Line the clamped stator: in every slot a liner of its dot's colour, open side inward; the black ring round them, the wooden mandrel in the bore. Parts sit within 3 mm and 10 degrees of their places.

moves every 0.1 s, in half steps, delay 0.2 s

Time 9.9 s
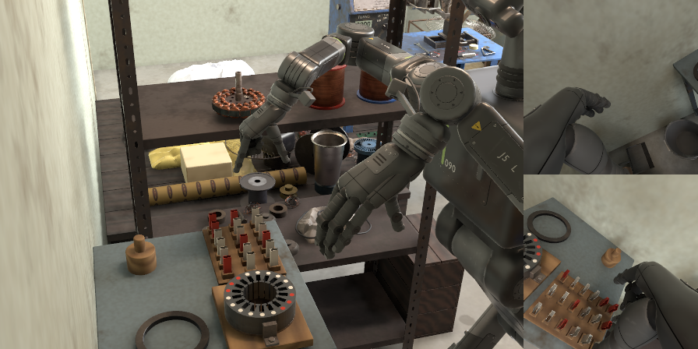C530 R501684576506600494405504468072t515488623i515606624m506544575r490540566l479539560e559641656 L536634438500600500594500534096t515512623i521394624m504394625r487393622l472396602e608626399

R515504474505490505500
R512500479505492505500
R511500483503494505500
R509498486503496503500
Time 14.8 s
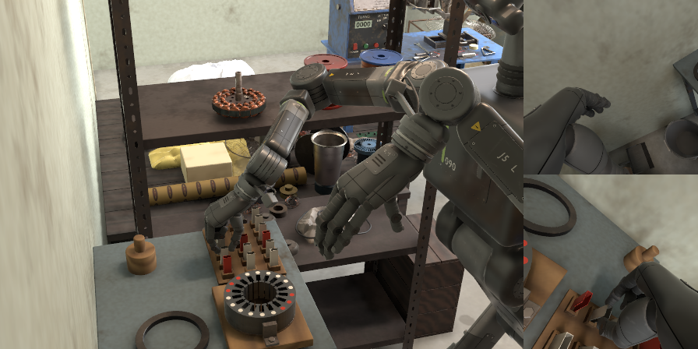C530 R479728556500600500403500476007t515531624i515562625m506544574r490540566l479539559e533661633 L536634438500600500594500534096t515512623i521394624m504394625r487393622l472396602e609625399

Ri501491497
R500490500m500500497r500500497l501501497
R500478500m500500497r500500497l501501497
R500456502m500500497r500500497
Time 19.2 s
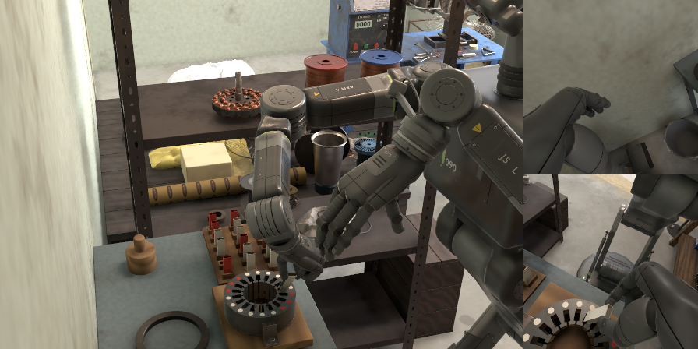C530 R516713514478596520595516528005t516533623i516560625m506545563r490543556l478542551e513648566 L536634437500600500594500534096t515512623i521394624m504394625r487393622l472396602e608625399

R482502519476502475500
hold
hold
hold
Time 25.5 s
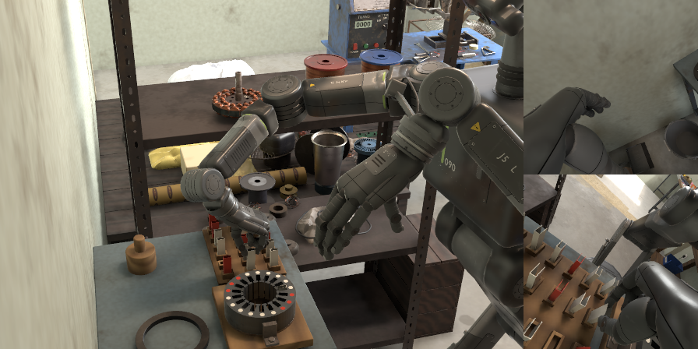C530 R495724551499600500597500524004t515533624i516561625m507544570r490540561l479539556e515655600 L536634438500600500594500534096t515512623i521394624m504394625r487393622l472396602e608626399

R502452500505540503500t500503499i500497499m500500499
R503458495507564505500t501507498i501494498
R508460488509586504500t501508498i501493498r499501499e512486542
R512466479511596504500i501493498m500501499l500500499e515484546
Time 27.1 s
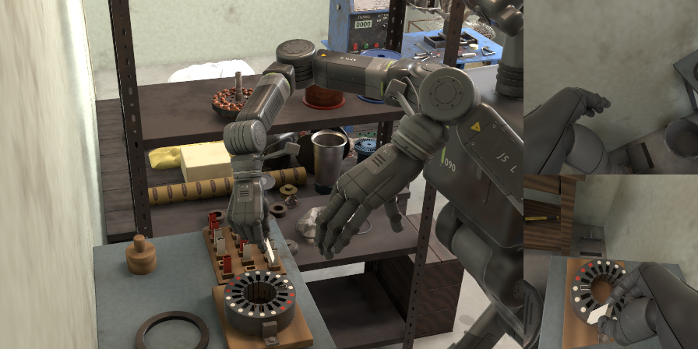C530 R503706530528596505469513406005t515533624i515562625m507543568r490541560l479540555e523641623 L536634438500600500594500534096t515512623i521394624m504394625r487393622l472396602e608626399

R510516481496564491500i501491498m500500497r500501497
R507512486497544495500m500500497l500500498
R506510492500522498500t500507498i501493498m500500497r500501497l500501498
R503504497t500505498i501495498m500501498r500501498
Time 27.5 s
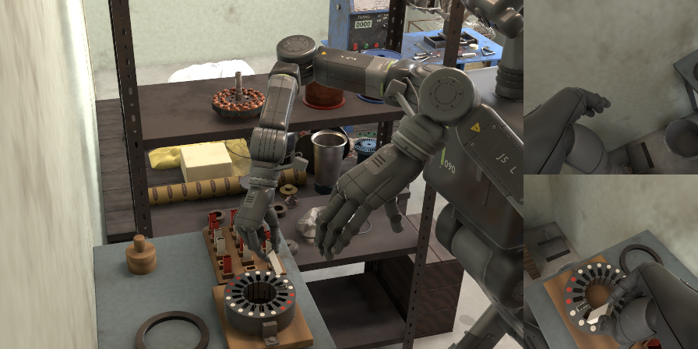C530 R506708525533593487428516432004t515534624i515561625m507543567r490542559l479541554e523640623 L536634438500600500594500534096t515512623i521394624m504394625r487393622l472396602e608626399

Rt500504499i501496499m500501500r499500500
Rt500503499i500497499m500500502r500499502l501499502
Rt501506498i501494498m500500503
Rt501508498i501492498m500500501l500500501
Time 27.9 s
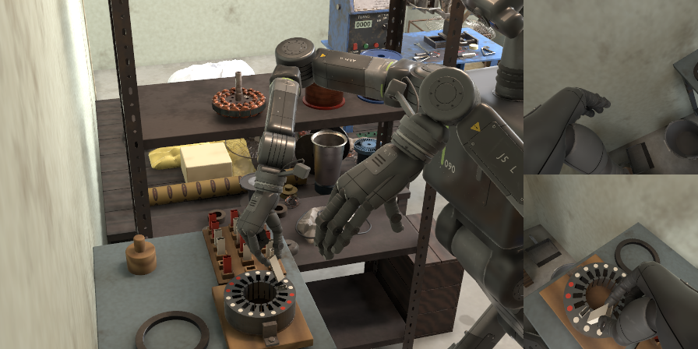C530 R506710524533593484422517439005t515533624i516561625m507544564r490543557l478542552e522641622 L536634438500600500594500534096t515512623i521394624m504394625r487393622l472396602e608626399

R500502502500502500500m500501499r500501498l500501499
R502508502498504498500t501508498i501492498m500501498l500501498
R502514502498506498500m500501498r500501498
R502512502t501506499i501493498
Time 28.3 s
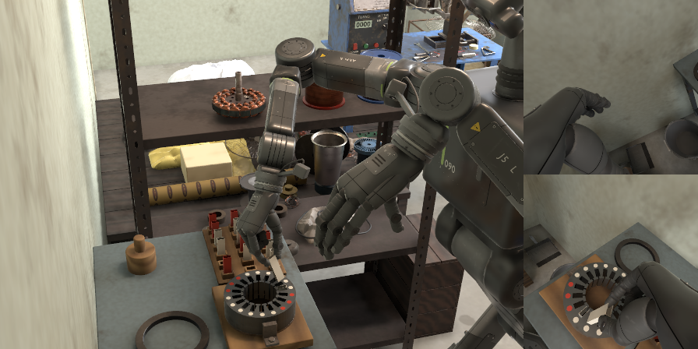C530 R506710524533593484422517440004t515534624i516562625m507544566r490542559l478541553e522641622 L536634438500600500594500534096t515512623i521394624m504394625r487393622l472396602e608626399

R500506502t501505499i501494498
R497502503t501504499i501495499m500499501r500500501l500499501
R495502503t500504499i500496499m500499502r500499502
R494502501502500502500t500503499i500497499m500499503l501499502
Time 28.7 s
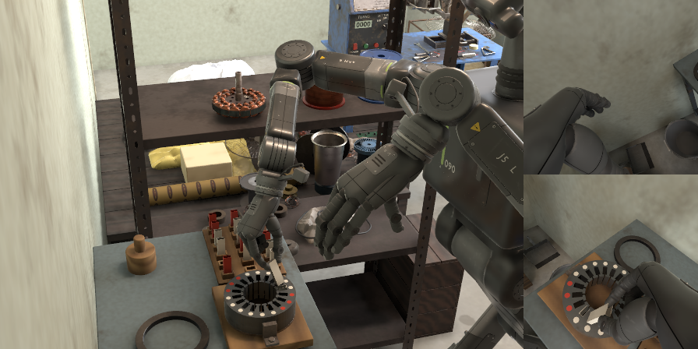C530 R506713524533593482421517442005t515533624i516561625m507545564r490543557l478542552e522643622 L536634438500600500594500534096t515512623i521394624m504394625r487393622l472396602e608626399

R502502500506502509500i500497499m500500503r500499503l501499502
R517500494514504527500t500502499i500498499m500500503l501499503
R530500489518504543500t500504499i500496499r500499502
R538500485519504549500t500508498i501492498l500501500
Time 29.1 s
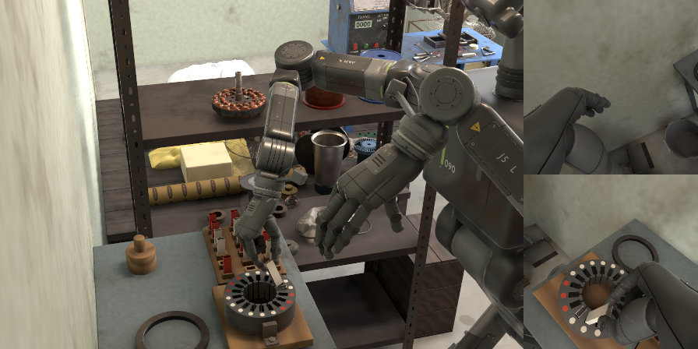C530 R505713524531594483420516442005t515533624i515562625m507544567r490542559l479540554e522643622 L536634438500600500594500534096t515512623i521394624m504394625r487393622l472396602e608626399

R534500486516504544500m500500498r500501498l500501498
R519498492508502527500t501508498i501491498m500500497r500500497
Ri501492498r500500497l500501498
Rt501506498i501493498m500500497r499501498l500501498
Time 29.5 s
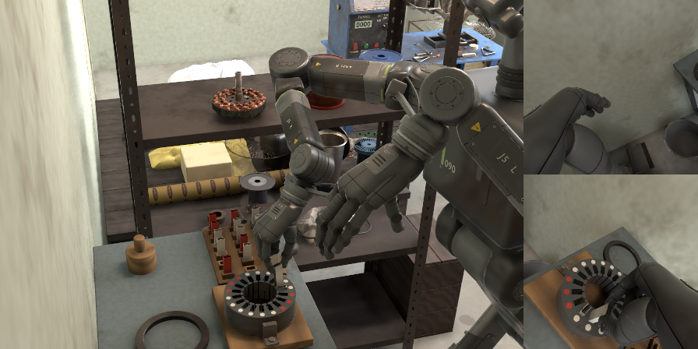C530 R510714522502600495416499446004t515534624i515561625m507544568r490541561l479540555e518645614 L536634438500600500594500534096t515512623i521394624m504394625r487393622l472396602e608626399

Rt501505499i501495498
Rt501504499i501496499m499500500r500501500l501500500
Rt500503499i500497499m499500502r500500502l501499502
R502502500t501507498i501494498m500500503
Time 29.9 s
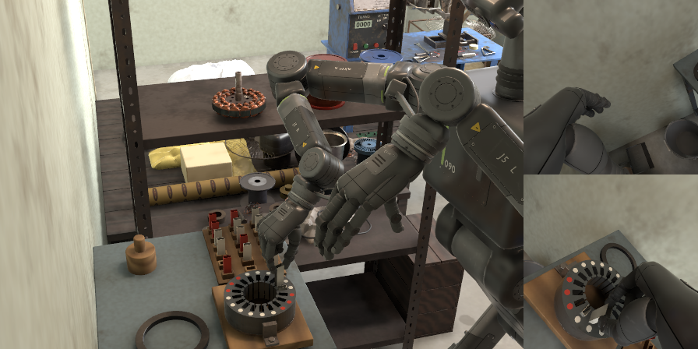C530 R511714522497600496416496446005t515533624i515561625m507544564r490542558l478542552e517646612 L536634438500600500594500534096t515512623i521394624m504394625r487393622l472396602e608626399

R500514502t501506498i501494498m500500501r500500501
R500528502t500508498i501492498r500500499l500500499e498510492
R500534502m500501498r500500498
R502532502t500505499i500495499m500500499r500500499
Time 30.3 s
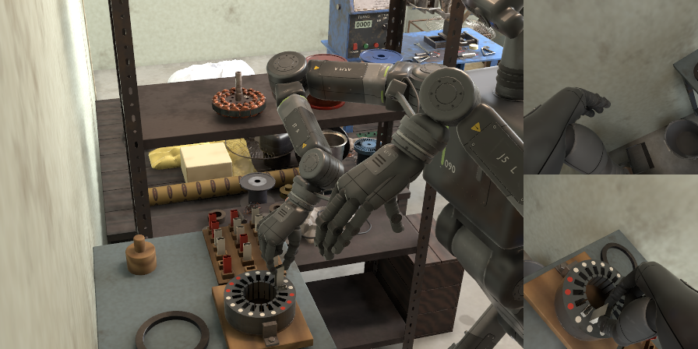C530 R511715522497600496416496446004t515533624i516561625m507544567r490542559l479541554e517646612 L536634438500600500594500534096t515512623i521394624m504394625r487393622l472396602e608626399

R502524502t500501500i500499500m500500501r500500501l500500501
R502512502t500499500i500501500
Rt500498500i500501500
Rt501498500i501502500
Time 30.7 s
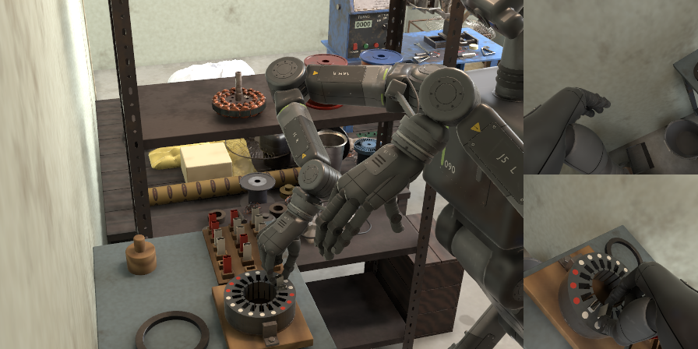C530 R510722522497600496416496446005t515533624i515562626m506544565r490542558l478541553e517649611 L536634438500600500594500534096t515512623i521394624m504394625r487393622l472396602e608626399

Rt501497500i500503500
Rt501497500
Rt500497500
R500490502
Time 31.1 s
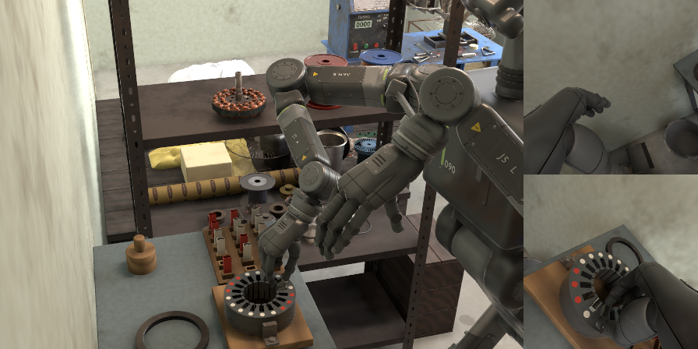C530 R511722522497600496416496446008t515531624i516564626m506544567r490542559l478541554e517650611 L536634438500600500594500534096t515512623i521394624m504394625r487393622l472396602e608626399

R500474502500502500500t500499500
R485460514502508500500t500499500m500500502r500500502l500500501
R457456538502518500500r500498503l501498503
R428466564502526500500t500499500m500500502r500498503l501499504e521470548
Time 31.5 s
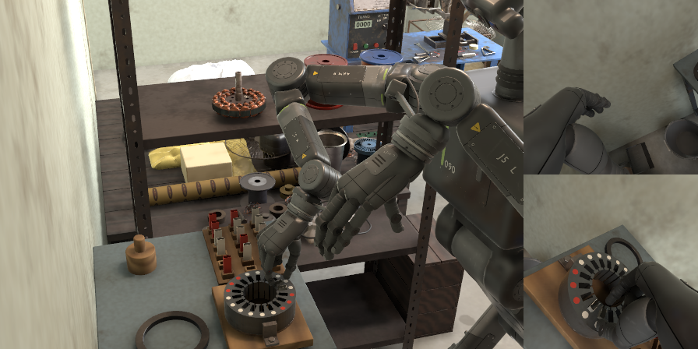C530 R510720522498600496416496446012t515528624i515566626m506544567r490542559l478541554e517649612 L536634438500600500594500534096t515512623i521394624m504394625r487393622l472396602e608626399

R412482580503530497500m500500502r500499503l501499503e525472556
R408498583503528497500m500500502l500500502e526484550
R418510574502526498500m500500502r500500502l500500502e521496538
R436518560502520498500m500500502r500500502
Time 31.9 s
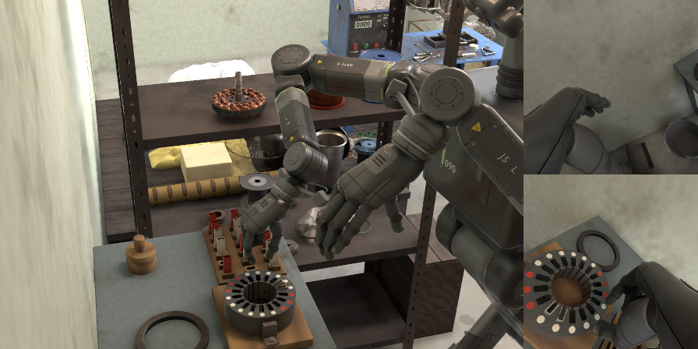C530 R498714532498600498409498459013t515527624i515566626m506544569r490540563l479539558e521643620 L536634438500600500594500534096t515512623i521394624m504394625r487393622l472396602e608626399

R453528544502516500500i500501499m500500502
R468528530500510500500m500500502
R481522517m500500502
R492512508
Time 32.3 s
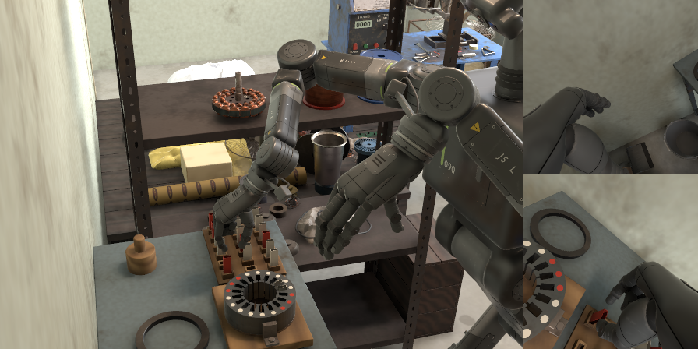C530 R484718545500600500404500473013t515527624i515566625m507544571r490540566l479539560e524644626 L536634438500600500594500534096t515512623i521394624m504394625r487393622l472396602e608626399

R499504504m500500502
hold
hold
R502498500
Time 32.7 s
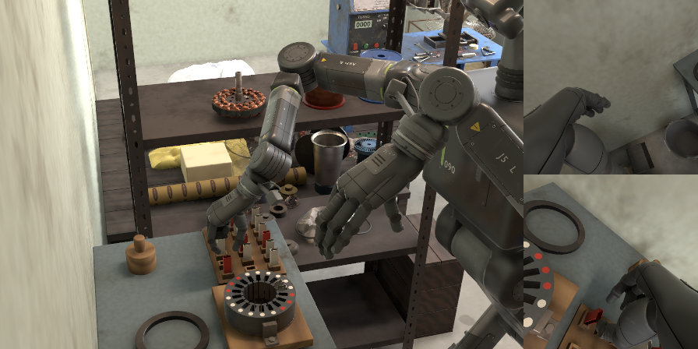C530 R482721547500600499403500475013t515527624i516567625m507544574r490540566l479539560e524645626 L536634438500600500594500534096t515512623i521394624m504394625r487393622l472396602e608626399

R502502500
R502518500
R502534500t500502500
R502532500t500504500i500498500
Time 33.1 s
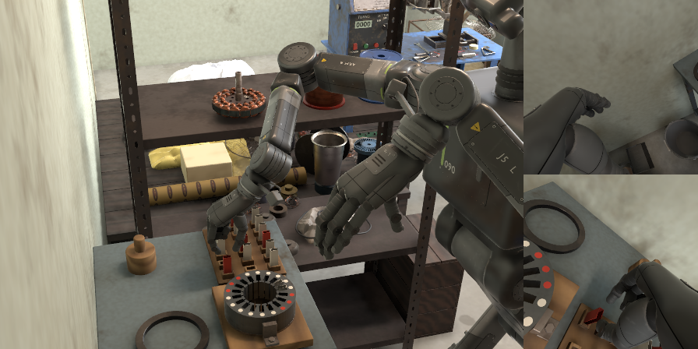C530 R482722547500600499403500475013t515527624i516567625m507544575r490540566l479539560e524645626 L536634438500600500594500534096t515512623i521394624m504394625r487393622l472396602e608626399

R502520500
Rt500503500
Rt500502500i500497500
hold
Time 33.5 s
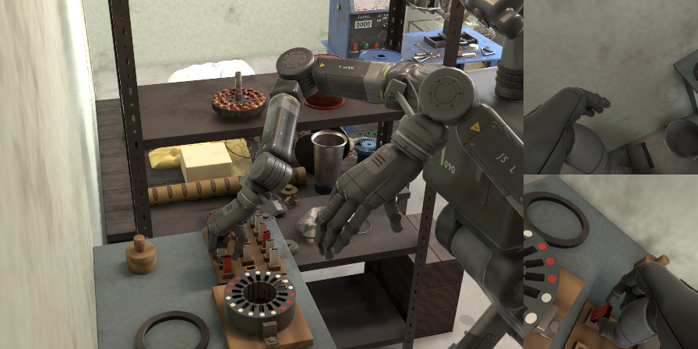C530 R482728547500600499403500475009t515531624i516566625m507544575r490540566l479539560e524648625 L536634438500600500594500534096t515512623i521394624m504394625r487393622l472396602e608626399

hold
R500500502i500497500
R500492502t500502500i500499500m500500499
R502478502t500507498i500495498m500500497r500500498l500500498
